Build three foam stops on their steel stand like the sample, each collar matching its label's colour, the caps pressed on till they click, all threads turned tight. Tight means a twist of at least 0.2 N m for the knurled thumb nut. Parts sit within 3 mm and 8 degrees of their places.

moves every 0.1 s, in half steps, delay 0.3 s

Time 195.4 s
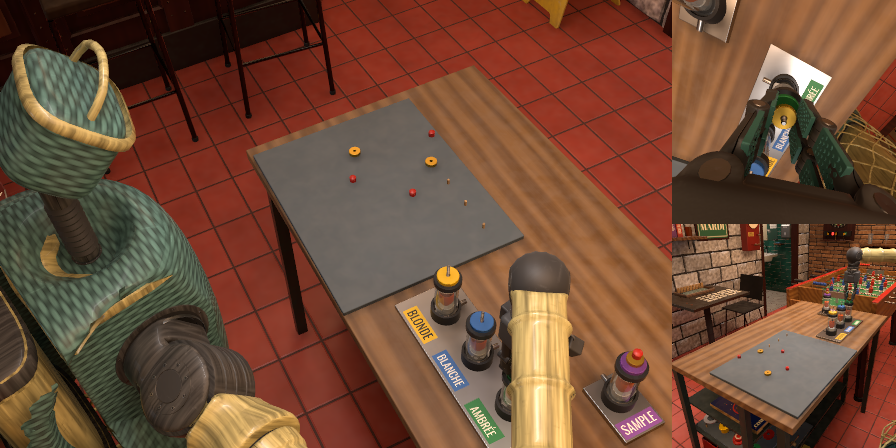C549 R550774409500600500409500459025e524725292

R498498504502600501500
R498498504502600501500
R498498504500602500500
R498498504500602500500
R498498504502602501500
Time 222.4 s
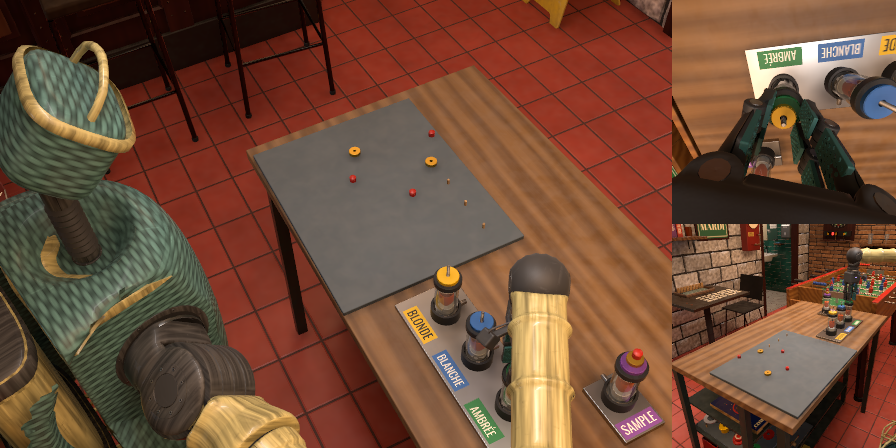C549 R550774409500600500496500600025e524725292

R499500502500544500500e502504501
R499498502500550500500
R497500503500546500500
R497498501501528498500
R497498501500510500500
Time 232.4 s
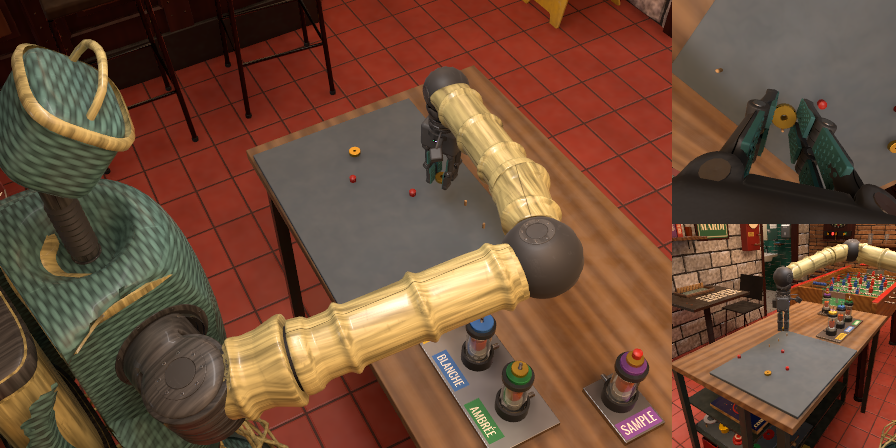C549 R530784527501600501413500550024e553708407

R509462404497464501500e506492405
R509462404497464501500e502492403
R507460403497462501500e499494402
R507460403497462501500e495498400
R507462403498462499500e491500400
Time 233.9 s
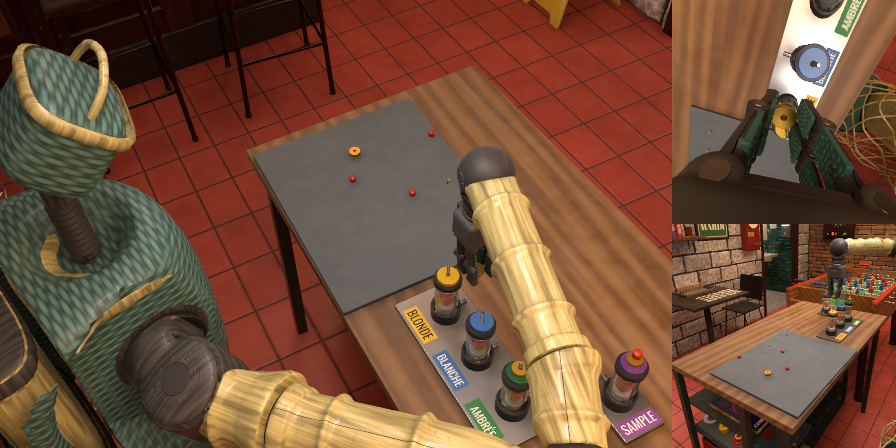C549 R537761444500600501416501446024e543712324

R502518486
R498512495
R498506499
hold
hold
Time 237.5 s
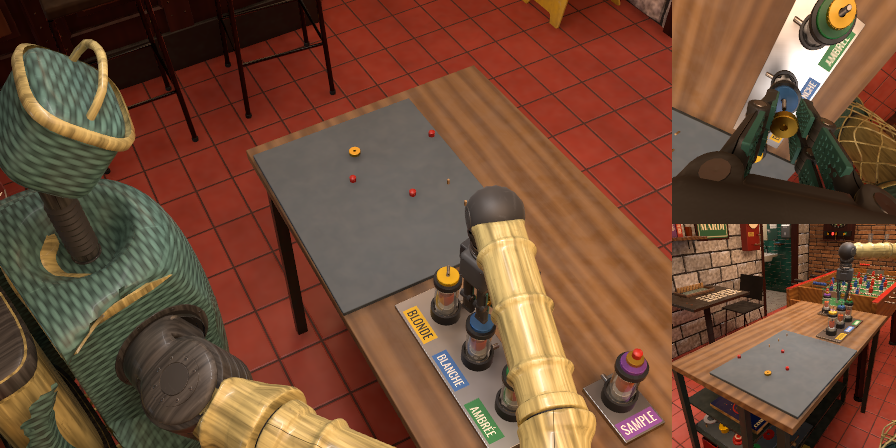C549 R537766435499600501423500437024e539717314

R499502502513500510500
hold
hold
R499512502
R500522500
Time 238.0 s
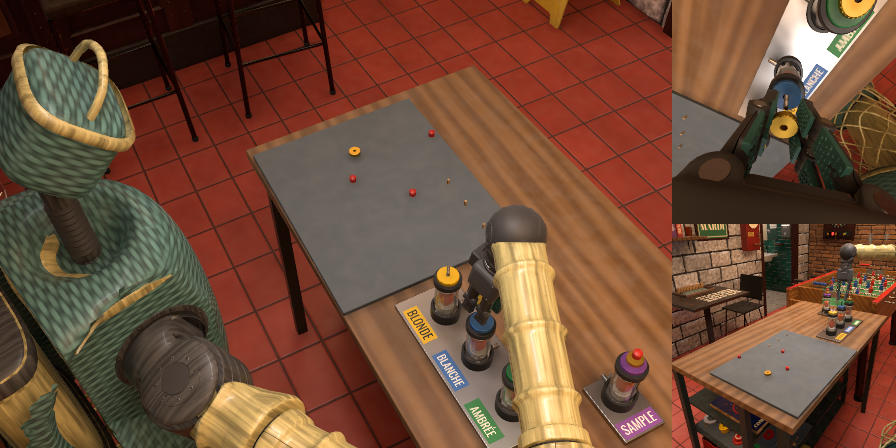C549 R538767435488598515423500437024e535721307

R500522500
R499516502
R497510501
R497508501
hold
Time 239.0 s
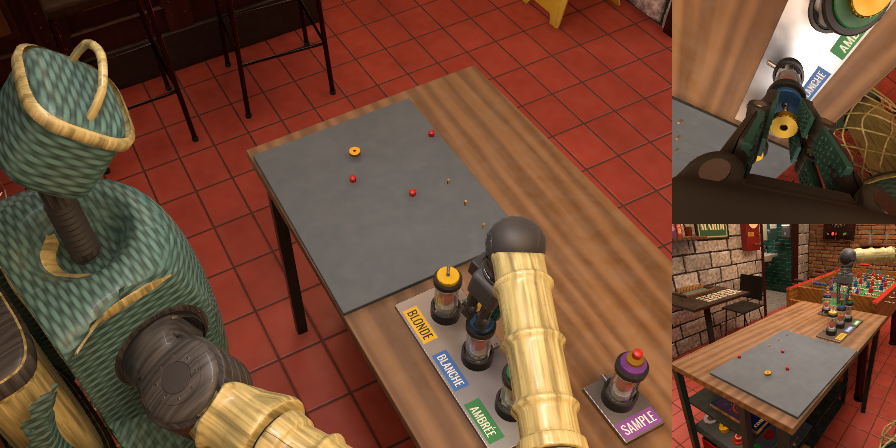C549 R538773435488598515423500437024e535722307

R500508500
hold
hold
hold
R499498502500500500516
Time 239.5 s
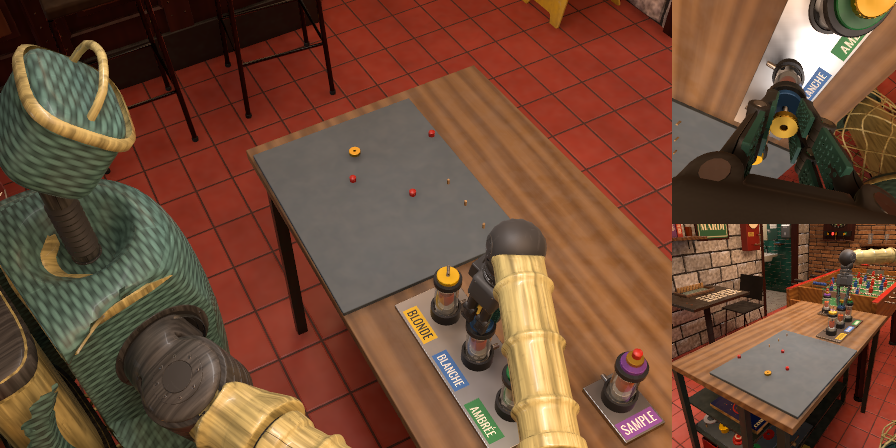C549 R538775435488598515423500437024e535723307

hold
hold
hold
R497498501495500496500
R497496501487500490500
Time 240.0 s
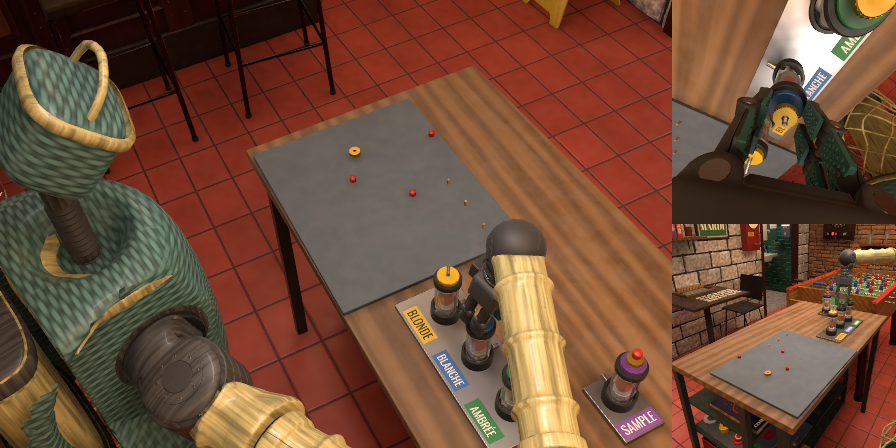C549 R538774435488598515423500437040e535723307

R499496502482500486500
R499496502481500483500
R497496501484500487500
hold
hold
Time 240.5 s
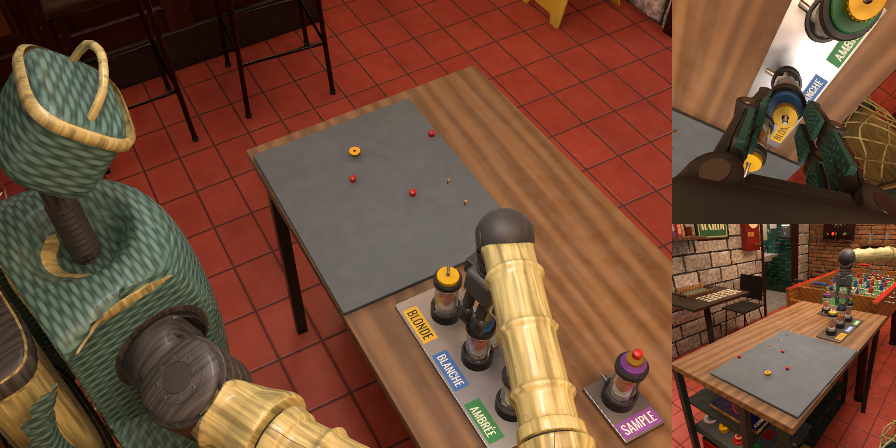C549 R538774435499600502423500437040e539720313

R500500500
R500500500
hold
hold
hold
R500500500500500500476
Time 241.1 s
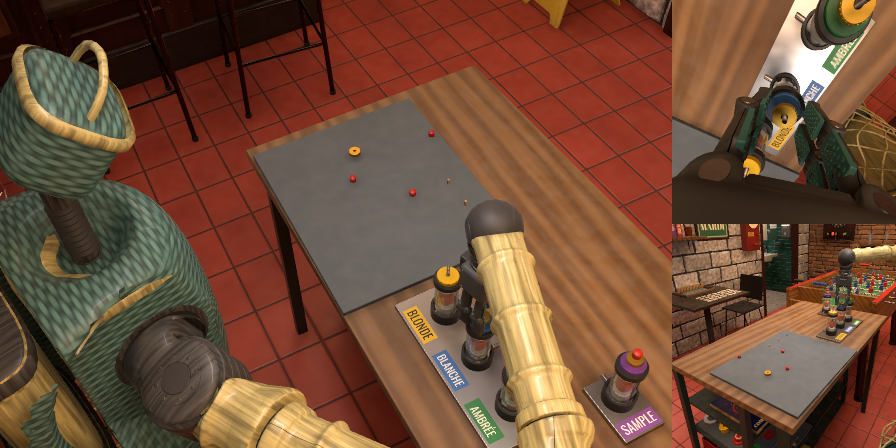C549 R538774435500600500423500437040e540719315

hold
hold
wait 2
R499502502
R499504502
hold
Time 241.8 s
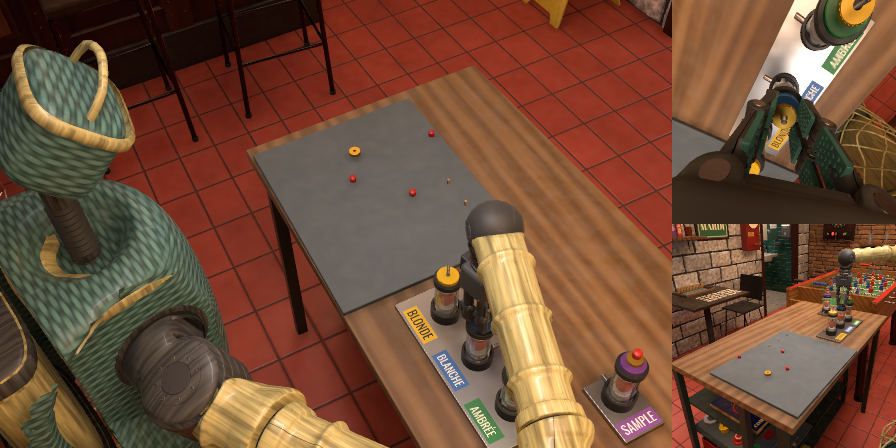C549 R538774435500600500423500437024e540719315

hold
R499504502500542500500
R499504502500584500500e501504503
R499504502500598500500
R499504502500598500500
R499502502500598500500
R499502502500600500500e501502498
R499502502500602500500
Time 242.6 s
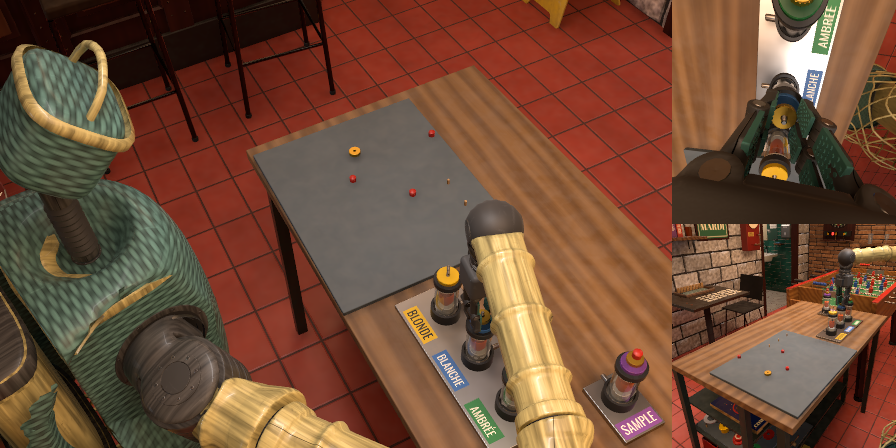C549 R538774435500600500400500490024e540718315

R499502502500600500500
R499502502500600500500
R499502502502600501500e499504497
R499502502502600501500
R499500502502598501500
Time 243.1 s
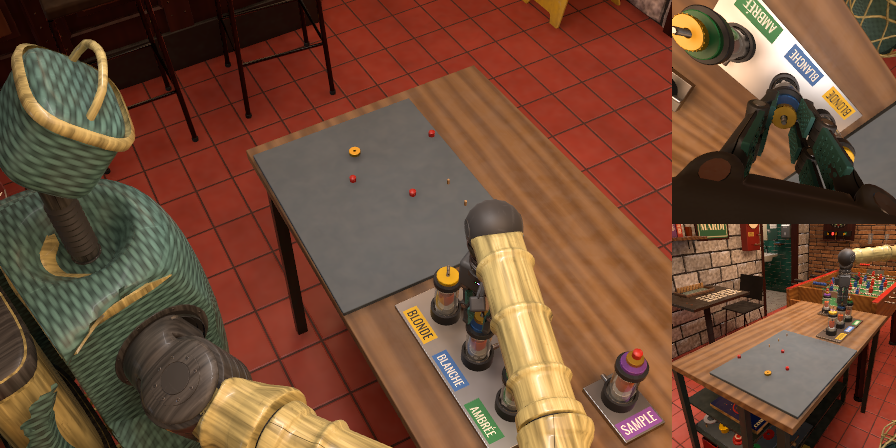C549 R538774435500600500433501574024e540717315

R499500502502600501500
R499500502500600500500e501500503
R499500502500600500500
R499500502502600501500
R499500502502598501500e498498499
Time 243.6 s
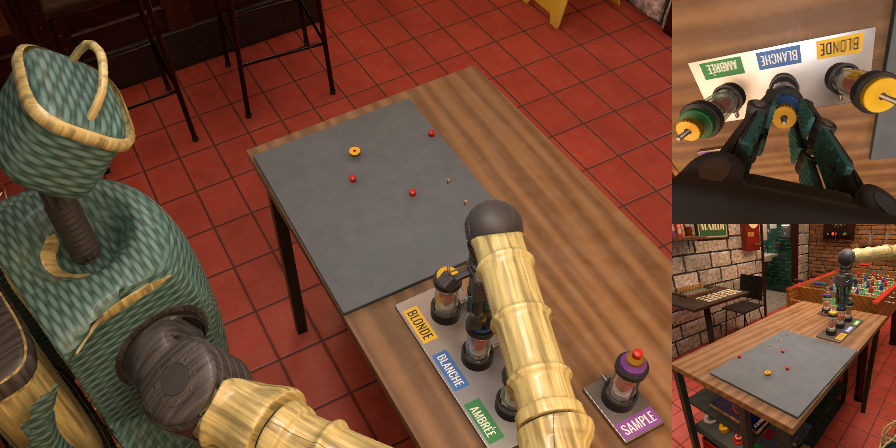C549 R538774435500600500520500598024e540717315

R499500502500598500500
R499498502500590500500
R499498502500552500500e501506498
R499498502500516500500
hold
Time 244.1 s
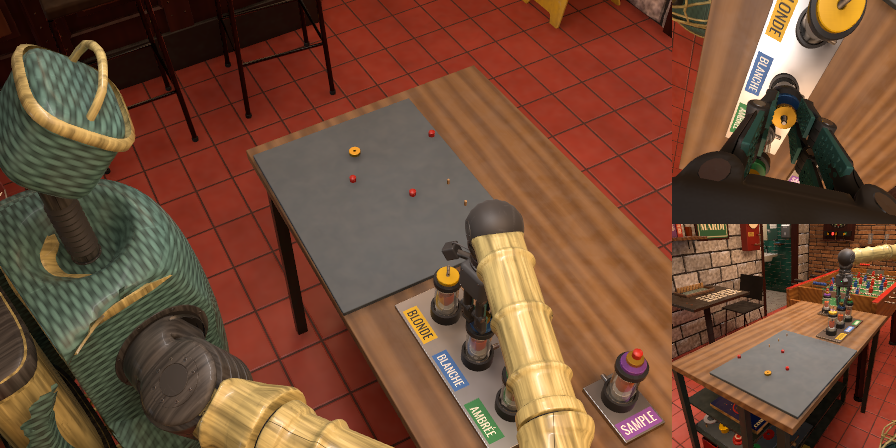C549 R538774435500600500591500542024e539716315

hold
R499498502500492500511
R499498502500480500500
R499498502500448500500
R497500501500416500500
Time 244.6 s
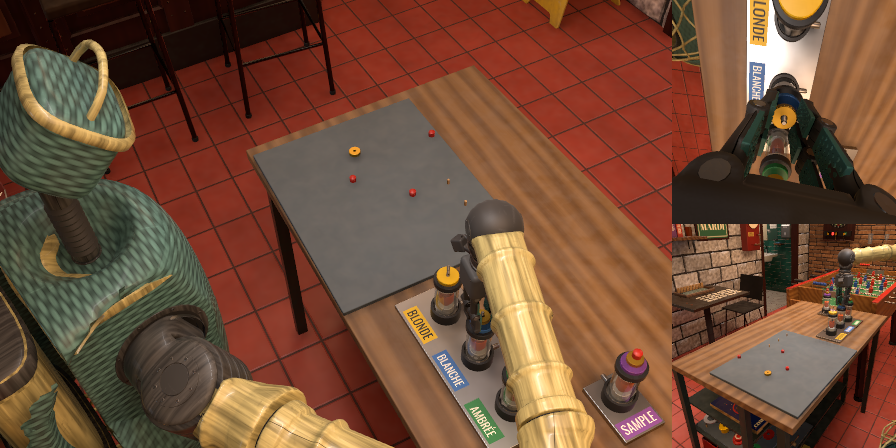C549 R538774435500600500595500530026e540717315

R498500499500404500500
R500500500500402500500e500506496
R499500502500400500500
R499500502500400500500
R499498502500402500500e501504498
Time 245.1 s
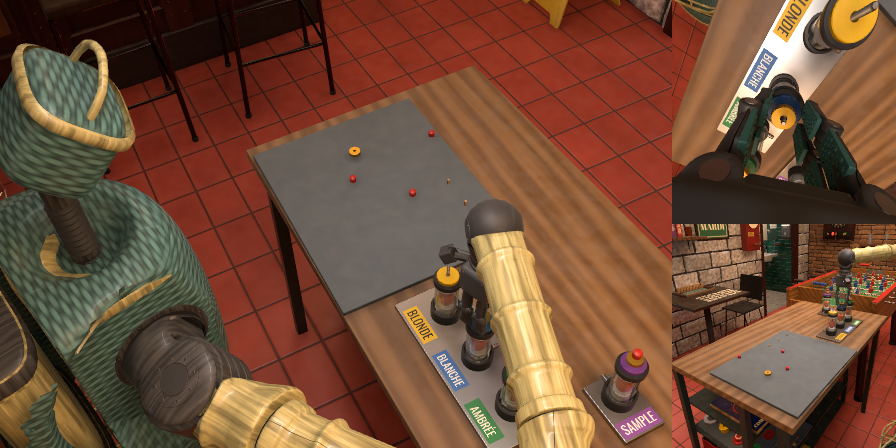C549 R538774435500600500552500586035e540717315

R498498499500402500500
R498500499500402500500
R499500502501400498500e500504500
R499500502501400498500
R500500500500402500500
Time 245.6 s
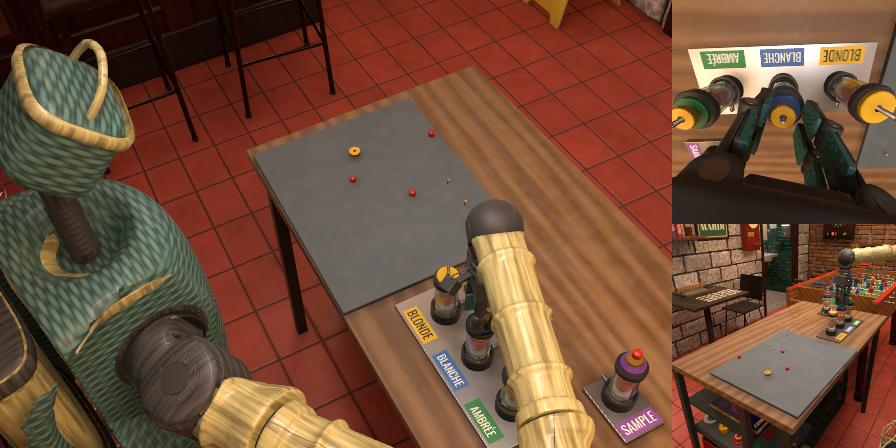C549 R538774435500600500461500592035e540717315

R498498499500400500500e500506500
R497498501498400499500
R499500502498402499500
R499500502500402500500
R498500499500400500500e500508496
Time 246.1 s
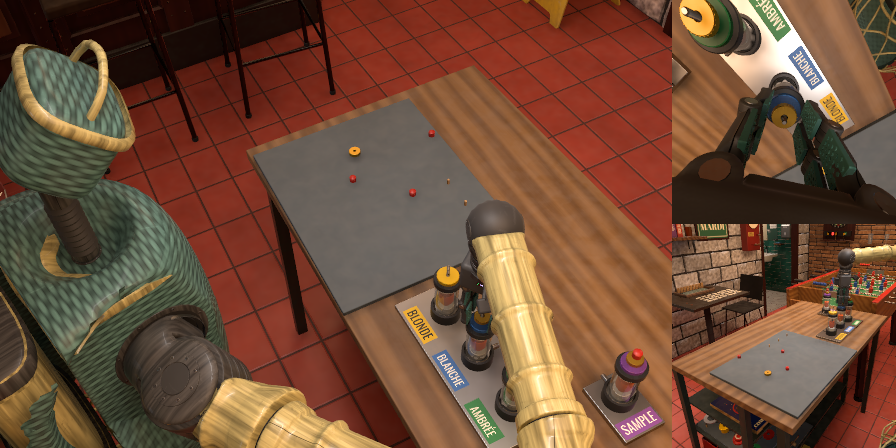C549 R538774435500600500405500531035e540719315

R500498500501402498500
R500500500500402500500
R499500502500402500500
R497500501500400500500e501504503
R497498501500400500500
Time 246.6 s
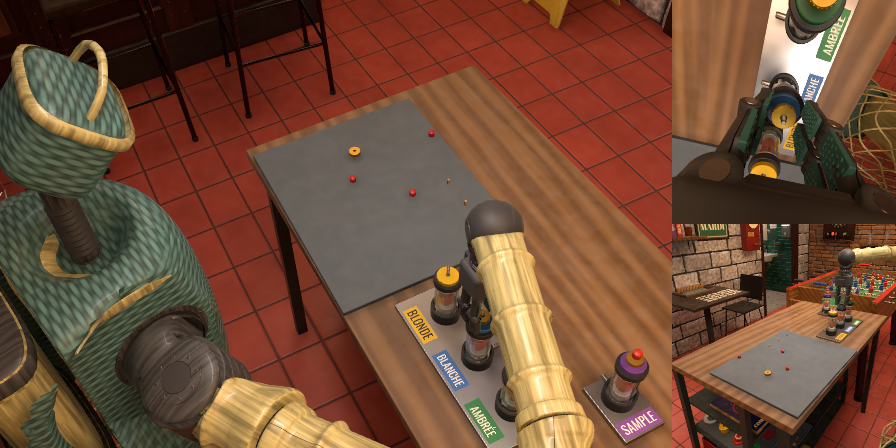C549 R538774435500600500418500442035e540719315

R500500500500402500500
R500500500501402498500e499504502
R499498502501400498500
R497498501500400500500
R498500499500402500500e500506500
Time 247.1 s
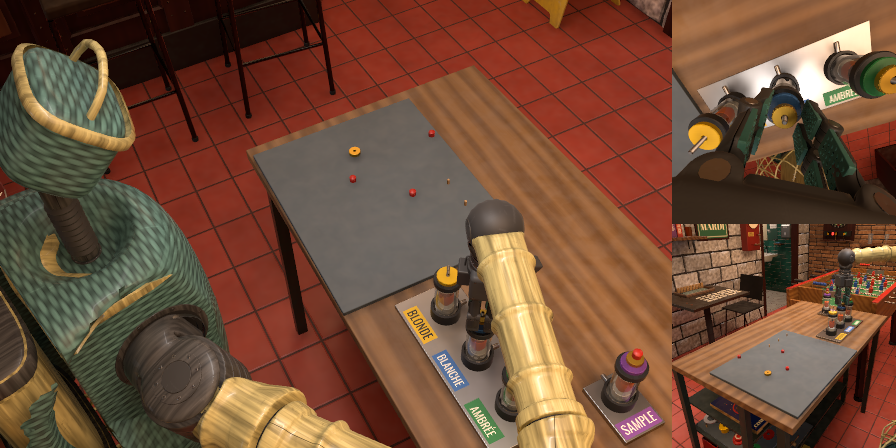C549 R538774435500600500498500400035e540720315

R500500500500402500500
R500500500500402500500
R499498502500402500500
R497498501500414500500e501506503
R497500501501452498500
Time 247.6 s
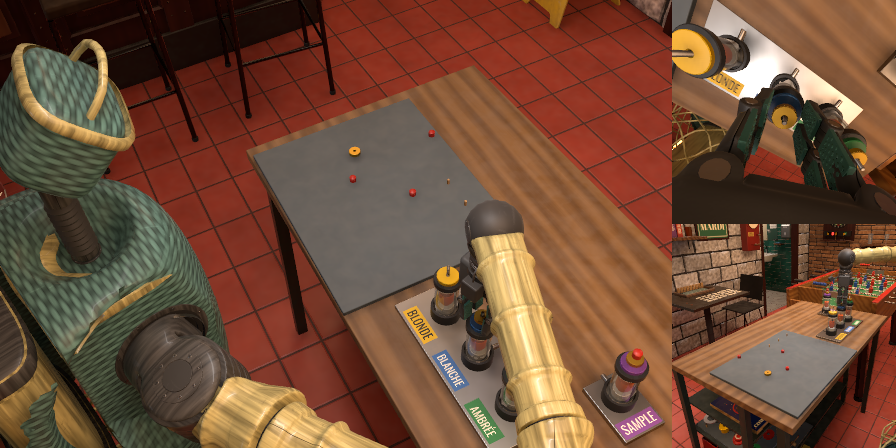C549 R538774435500600500580500440035e540720315

R500500500501484498500
R500500500500498500500
R499500502499502502481
hold
R500498500500500500500
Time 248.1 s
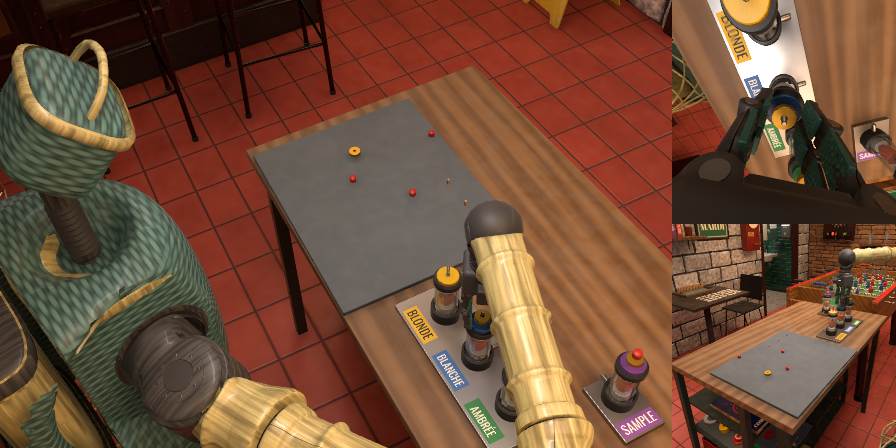C549 R538774435500600500599500487035e540721315

hold
R497498501500512500500
R497498501500550500500
R497498501500586500500
R497498501500600500500e500500500
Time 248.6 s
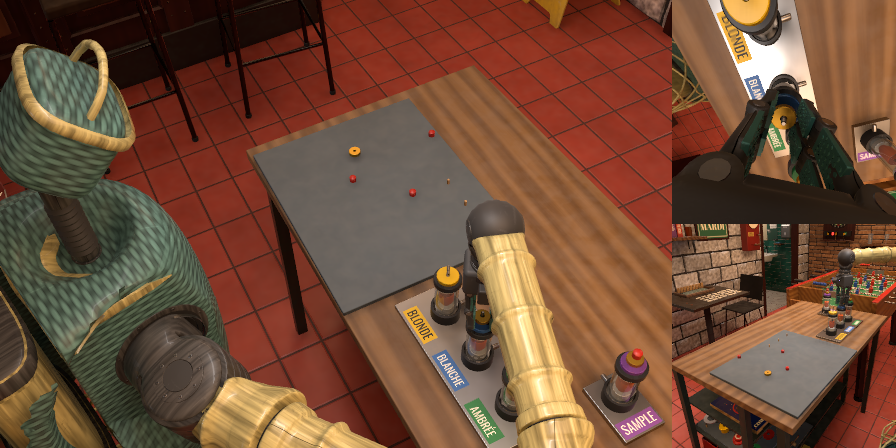C549 R538774435500600500598501483025e540721315

R497498501500600500500
R497498501500600500500
R497498501500598500500
R497498501499600502500e501502503
R497498501499600502500
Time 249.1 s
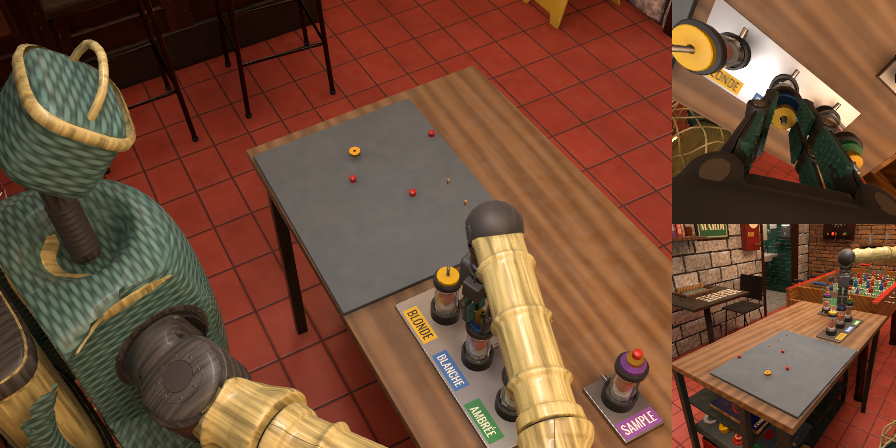C549 R538774435500600500557500418025e540720315

R497498501500602500500
R497498501500602500500
R497498501500600500500e500500500
R497498503500600500500
R498498504500600500500
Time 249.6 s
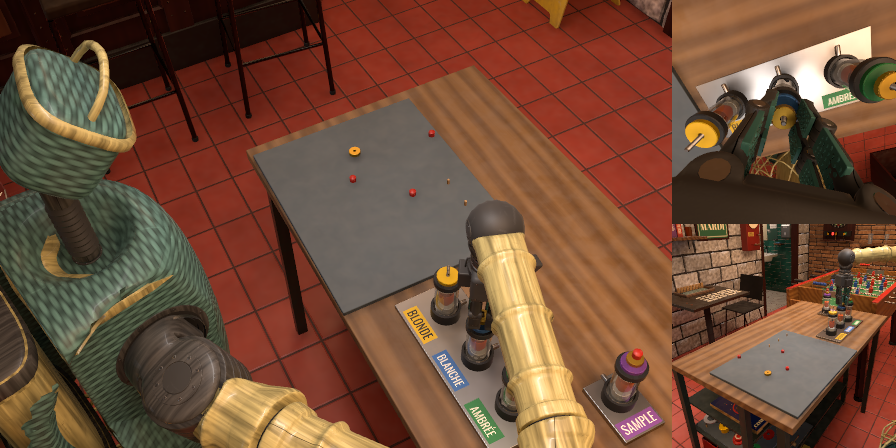C549 R538774435500600500466500406025e540719315

R498498504502602501500e500500500
R498498504502600501500
R499498502500600500500
R499498502500600500500e500500500
R498498504502600501500
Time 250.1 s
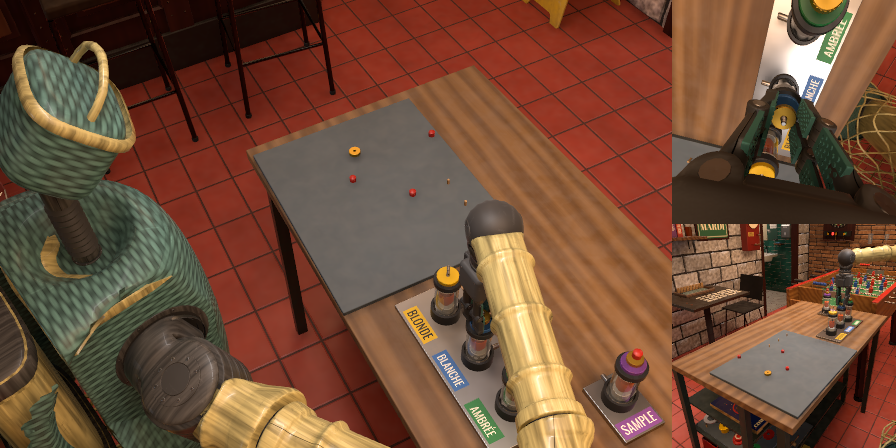C549 R538774435500600500402500482025e540719315

R499498502502602501500
R499498502500600500500e500498500
R501498503500602500500
R501498503500600500500
R501498503500600500500e501502498
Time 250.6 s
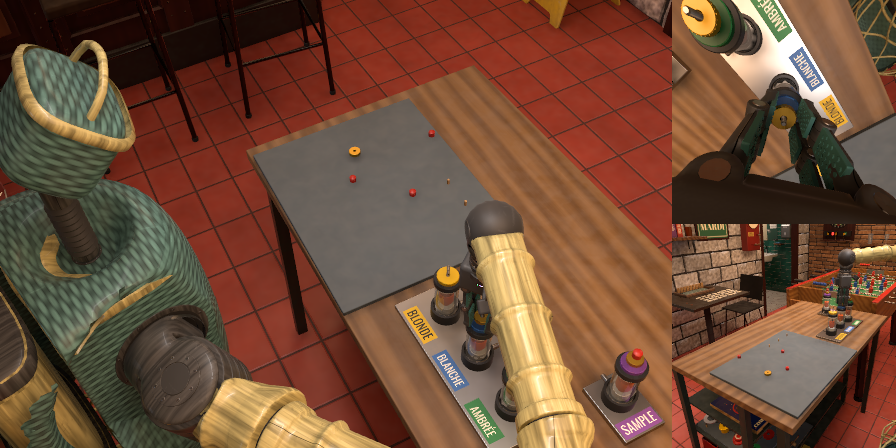C549 R538774435500600500422500563025e540718315

R501498503500602500500
R499498502500600500500
R499498502501600498500
R499498502500602500500e500500496
R500498500500600500500
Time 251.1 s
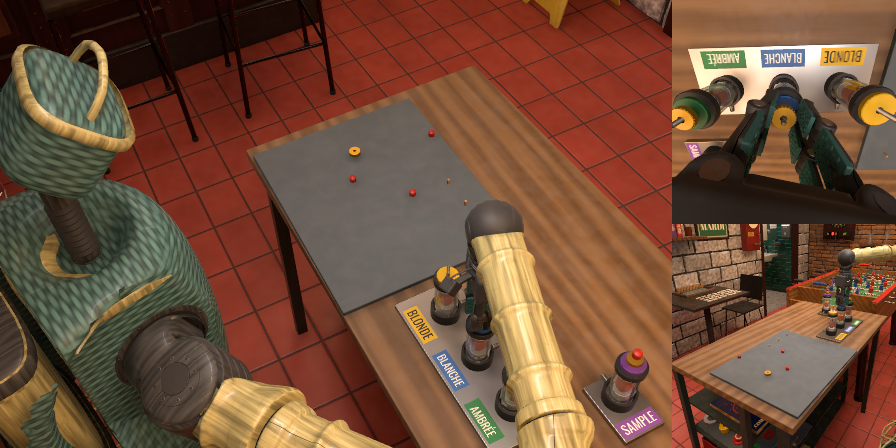C549 R538774435500600500515500599025e540717315

R500498500500600500500
R500498500500602500500e499500497
R500498500500582500500
R500498500500540500500
hold
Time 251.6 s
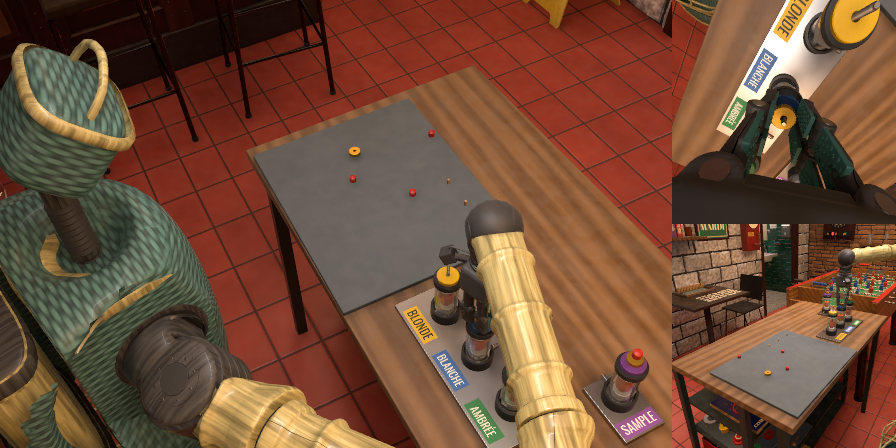C549 R538774435500600500585500553025e540717315

R500498500500502500500
hold
hold
R500498500500492500511
R500498500500478500500
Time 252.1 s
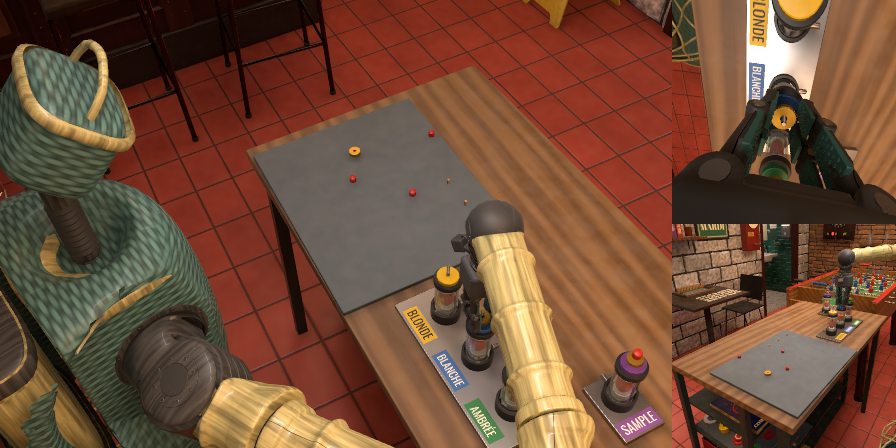C549 R538774435500600500596500527025e539717315

R500498500501446498500
R497500501501416498500e500504500
R497500501500404500500
R499500502498402499500
R499500502498402499500e503506499
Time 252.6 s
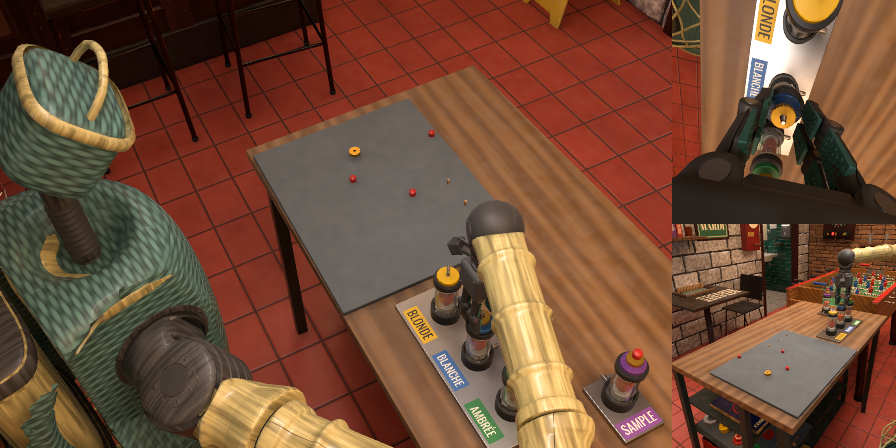C549 R538774435500600500579500561036e539717315

R497500501500400500500
R498500499500402500500
R500498500500400500500
R499498502500402500500e501506498
R499498502500402500500
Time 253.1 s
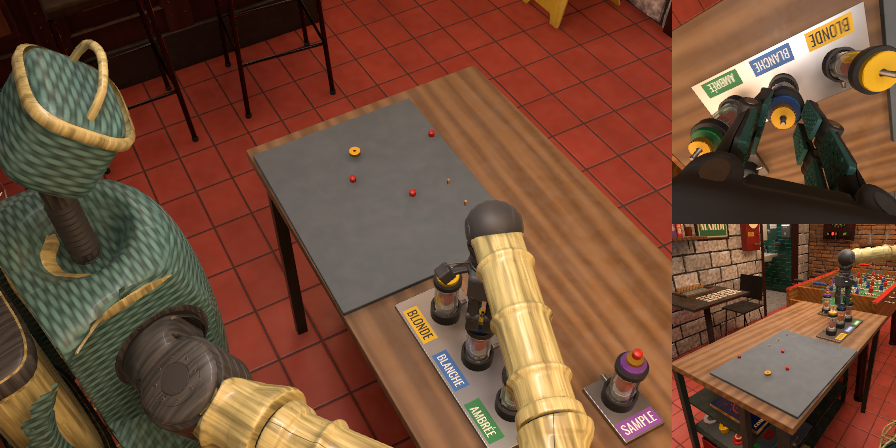C549 R538774435500600500497500600036e540717315

R500500500500402500500
R500500500501402498500
R497500501501400498500e500504500
R497498501498400499500
R499500502498400499500
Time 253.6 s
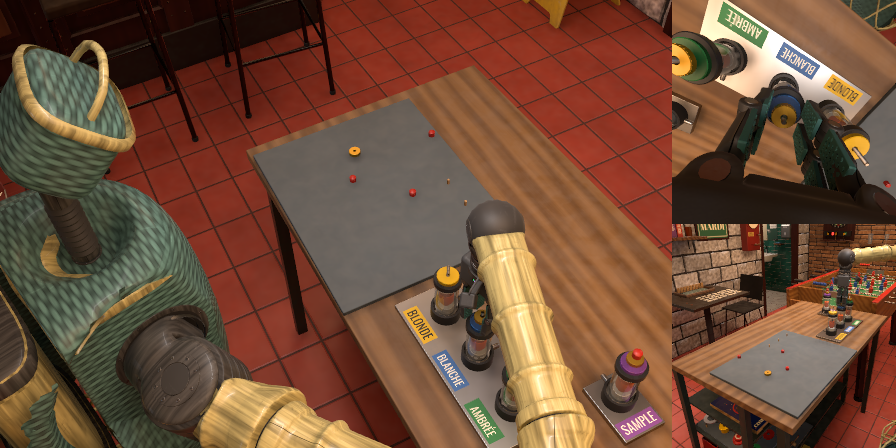C549 R538774435500600500418499557036e539718315

R499500502500400500500e501504498
R498498499500402500500
R498498499500402500500e501510498
R499500502501402498500
R499502502500400500500
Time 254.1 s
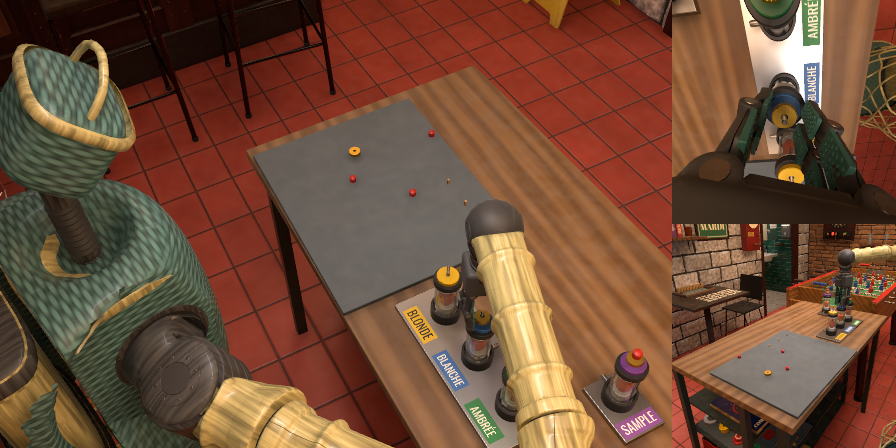C549 R538774435500600500403500476036e540719315

R500498500500402500500
R500498500500402500500
R497500501500402500500e501506498
R497500501500400500500
R500500500501400498500
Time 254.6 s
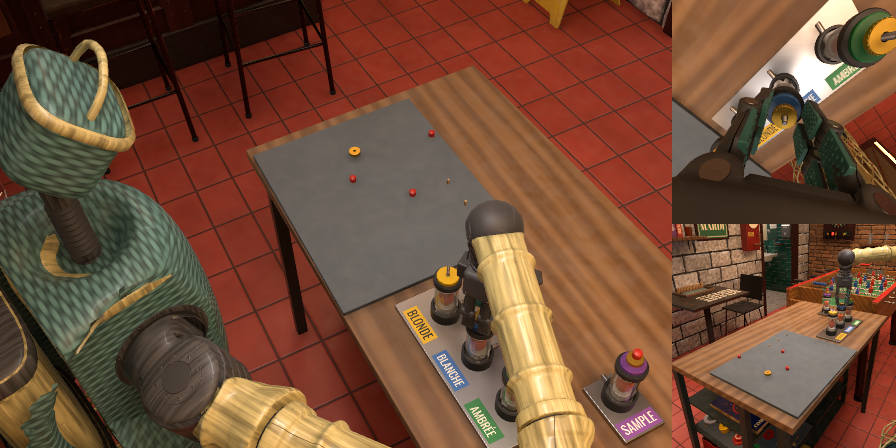C549 R538774435500600500471500404036e540719315

R500498500501400498500e500506500
R497498501500402500500
R499500502500402500500
R499500502500402500500
R498498499500400500500e500506500
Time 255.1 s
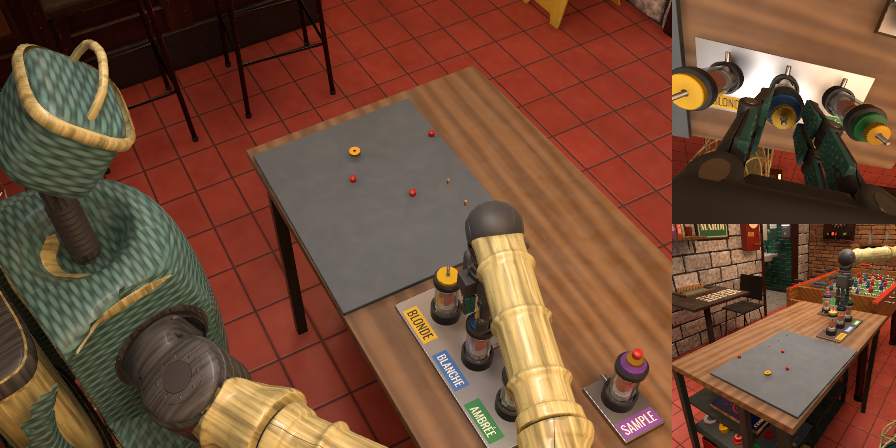C549 R538774435500600500560500420036e540720315

R498498499500412500500
R500500500500450500500
hold
hold
R497500501500500500480
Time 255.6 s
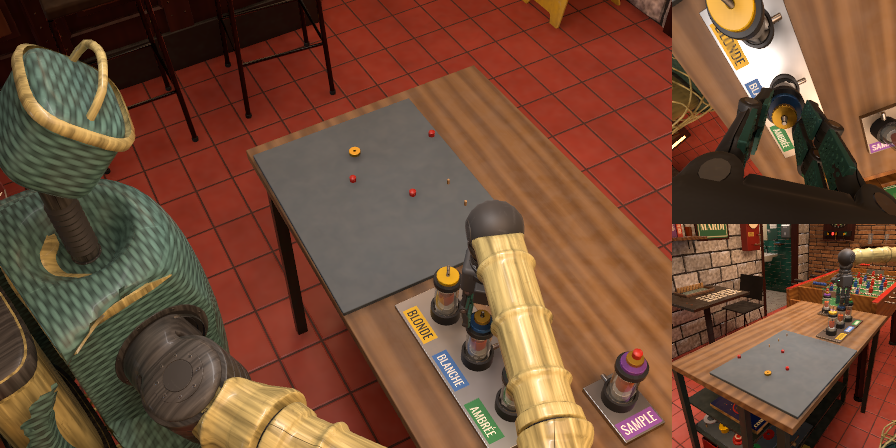C549 R538774435499600500599501486036e540721315

hold
hold
hold
R499500502498514499500
R499500502500552500500
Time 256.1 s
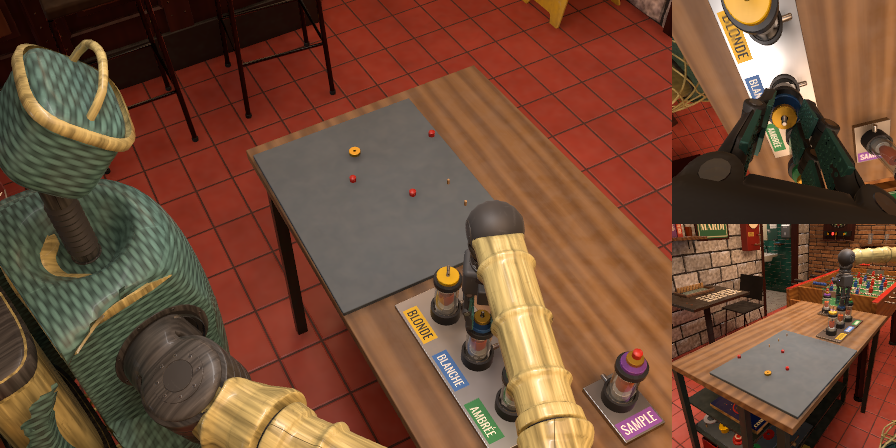C549 R538774435499600500599501486025e540721315

R499500502500584500500
R499500502500598500500e500500500
R499500502500600500500
R499500502500600500500
R499500502500600500500e500498500
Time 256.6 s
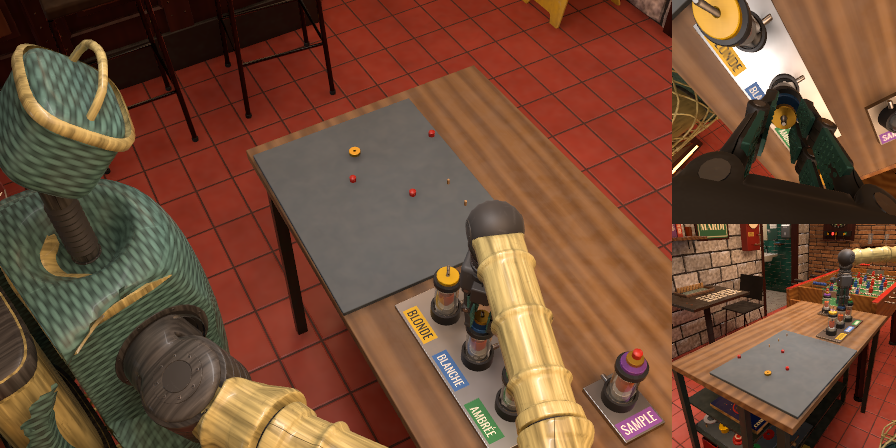C549 R538774435500600500583500445024e540720315

R497500501500600500500
R499500502500602500500e501502503
R499500502500600500500
R499500502500600500500
R499500502500600500500
